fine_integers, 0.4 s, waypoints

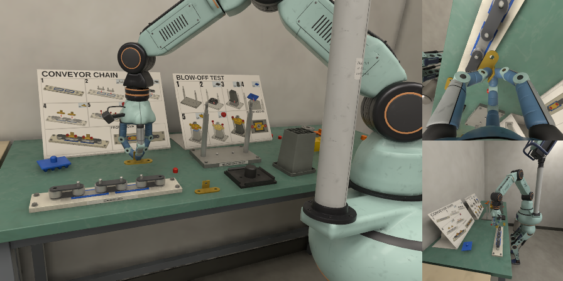R 339 469 92, -1 0 -100, 100 1 -1, 0, tips 0 -9 146, 6 5 145, -5 5 146. Base. Camera -439 609 394, 87 -39 -31, -39 -92 7
33851,46901,9222,-22116,-22234,97,0,0,-949,14601,603,453,14519,-521,452,14591,0,0,0

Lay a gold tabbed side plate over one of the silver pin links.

34011,49054,8360,-22074,-22201,-47,0,0,328,13888,-689,-409,13553,950,-544,13589,-29,32,0
